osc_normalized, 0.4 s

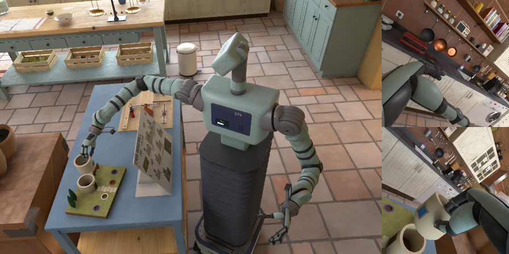R 411 -608 1070, 40 0 -92, 92 -1 40, 7, tips 14 29 104, 17 49 105, 4 48 105. L 428 288 1144, 65 -76 -10, -76 -65 -2, 81, tips 13 10 103, 18 -89 104, 3 -89 105. Base. Camera 973 352 2134, -62 -39 -68, -48 88 -6

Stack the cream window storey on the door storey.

[0.093, -0.001, -0.169, 0.017, 0.006, -0.149, 1.00, 0.000, 0.000, 0.000, 0.000, 0.000, 0.000, 0.000, 0.000, 0.000, 0.000, 0.000, 0.000, 0.000, 0.000, 0.000, -1.00, 0.000, 0.000, 0.000, 0.000, 0.000, 0.000, 0.000, 0.000, 0.000, 0.000, 0.000, 0.000]
